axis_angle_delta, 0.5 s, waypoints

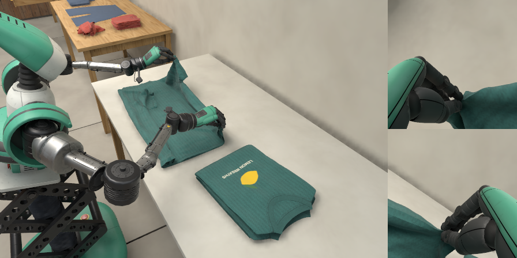R 693 -228 94, 65 0 -76, 76 0 65, 0, tips 16 38 125, 23 50 126, 7 48 126, -13 47 121, -27 49 109. L 710 241 191, 93 0 -36, -34 33 -88, 0, tips 15 -42 125, 22 -54 127, 2 -48 124, -12 -47 121, -28 -49 109. Base. Camera 173 -1044 793, 36 72 -60, 88 -47 -4

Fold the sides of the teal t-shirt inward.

right position: 2.3 0.0 0.0; rotation: -0.54 -0.84 -0.02 0.1; thumb: 0.3 3.7 -1.9; index: -0.4 -2.2 -1.1; middle: -0.2 -1.1 -0.6; ring: 0.0 0.0 0.0; little: 0.0 0.0 0.0
left position: 2.4 0.1 -0.1; thumb: 0.5 -3.6 -2.0; index: -0.4 2.5 -1.2; middle: 0.2 0.8 -0.4; ring: 0.0 0.0 0.0; little: 0.0 -0.1 0.0
base: -2.2 0.0 0.0
